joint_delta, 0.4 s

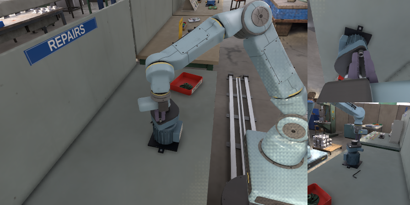R joints 22 33 56 96 -51 78 -100, 536 135 186, 0 2 -100, 88 48 1, 11. Torso joints 412. Camera 388 629 648, 26 -75 -61, -96 -29 -6

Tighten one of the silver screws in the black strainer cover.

R432466396497569471967497
